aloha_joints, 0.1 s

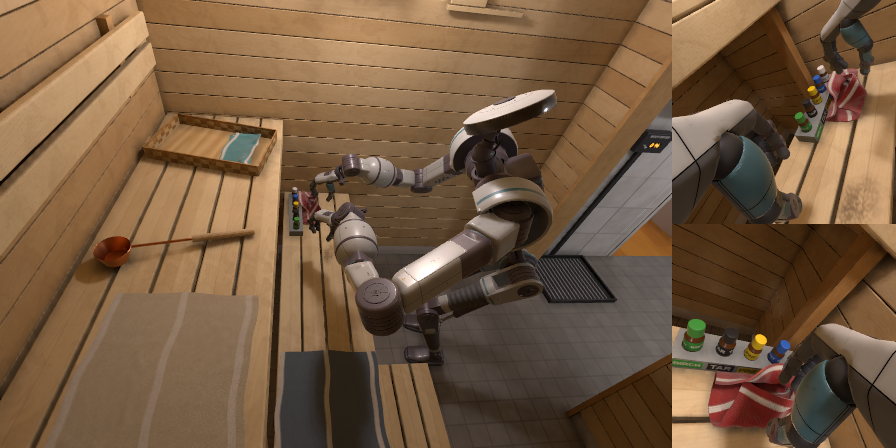R joints 43 35 -14 115 16 -83 38, 697 -323 129, 2 -1 -100, 97 -25 2, 50, tips 21 23 153, 29 93 155, 6 93 154. L joints 107 42 -98 120 33 -55 61, 653 -12 183, 8 -6 -100, -82 56 -9, 50, tips 21 -23 153, 30 -93 155, 6 -94 154. Torso joints 344. Base. Camera 593 1005 1230, 1 -72 -69, -99 -11 11
[1.867, 0.733, -1.703, 2.102, 0.582, -0.952, 1.072, 0.42, 0.021, -0.023, 0.153, 0.030, -0.093, 0.155, 0.006, -0.094, 0.154, 0.759, 0.619, -0.236, 2.015, 0.274, -1.449, 0.666, 0.42, 0.021, 0.023, 0.153, 0.029, 0.093, 0.155, 0.006, 0.093, 0.154, 0.344, 0.000, 0.000, 0.000]

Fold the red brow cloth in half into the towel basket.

[1.866, 0.733, -1.703, 2.102, 0.582, -0.951, 1.072, 0.42, 0.021, -0.022, 0.153, 0.030, -0.093, 0.155, 0.006, -0.093, 0.155, 0.765, 0.614, -0.242, 1.942, 0.270, -1.384, 0.651, 0.42, 0.021, 0.023, 0.153, 0.029, 0.093, 0.155, 0.006, 0.093, 0.154, 0.344, 0.000, 0.000, 0.000]
